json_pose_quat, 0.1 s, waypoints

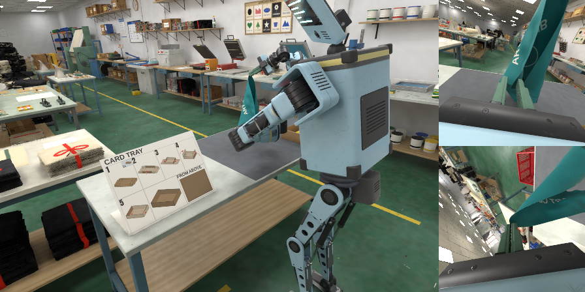R 590 -102 1238, 74 44 -51, -57 0 -82, 1. L 491 -28 993, 99 -13 -7, -13 -99 1, 20. Base. Camera -525 1073 1474, 71 -58 -40, -64 -76 -5
{"right": {"position": [0.590, -0.102, 1.238], "rotation": [0.460, -0.686, 0.535, -0.179], "gripper": 0.001}, "left": {"position": [0.491, -0.028, 0.993], "rotation": [0.048, 0.732, -0.046, 0.679], "gripper": 0.020}, "base": [0.000, 0.000, 0.000]}

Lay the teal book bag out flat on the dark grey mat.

{"right": {"position": [0.589, -0.102, 1.238], "rotation": [0.459, -0.685, 0.538, -0.176], "gripper": 0.000}, "left": {"position": [0.493, -0.027, 0.993], "rotation": [0.075, 0.714, -0.072, 0.692]}}
